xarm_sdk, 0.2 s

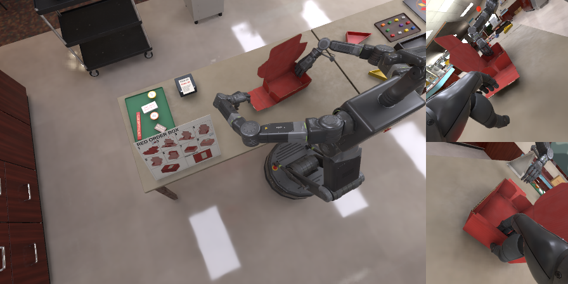R 477 -123 44, 0 4 -100, -14 99 4, 10, tips 17 38 123, 22 63 125, 4 63 125, -13 61 121, -27 61 109. L 450 354 78, 1 -28 -96, -5 96 -28, 68, tips 15 -6 125, 21 -88 126, 4 -89 125, -13 -90 122, -27 -88 110. Base. Camera -109 812 1309, 32 -14 -94, -46 -89 -3
right.set_servo_cartesian([476.8, -123.4, 44.2, 178.0, 0.0, -172.1])
right.set_gripper_position(89)
right.move_thumb(16.6, 37.9, 122.6)
right.move_index(21.6, 63.3, 125.1)
right.move_middle(4.2, 62.7, 124.9)
right.move_ring(-12.5, 61.0, 120.9)
right.move_little(-27.3, 61.5, 108.9)
left.set_servo_cartesian([449.5, 353.5, 77.8, -163.7, -0.2, -177.2])
left.set_gripper_position(602)
left.move_thumb(15.3, -5.6, 124.7)
left.move_index(20.9, -88.2, 125.6)
left.move_middle(4.1, -88.9, 124.9)
left.move_ring(-12.6, -89.9, 121.6)
left.move_little(-26.8, -87.8, 109.5)
base.move(0.0, 0.0, 0.0)

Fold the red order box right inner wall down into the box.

right.set_servo_cartesian([477.1, -123.6, 44.0, 178.0, -0.1, -172.1])
right.set_gripper_position(0)
right.move_thumb(14.6, 58.9, 112.6)
right.move_index(20.5, 49.1, 119.7)
right.move_middle(4.2, 58.7, 123.9)
right.move_ring(-12.3, 58.7, 120.2)
right.move_little(-27.3, 61.4, 109.0)
left.set_servo_cartesian([449.6, 360.1, 57.2, -162.7, -0.3, -177.2])
left.set_gripper_position(628)
left.move_thumb(15.4, -3.0, 124.7)
left.move_index(20.9, -89.5, 125.6)
left.move_middle(4.1, -89.5, 125.4)
left.move_ring(-12.7, -89.8, 121.6)
left.move_little(-28.1, -91.1, 108.0)
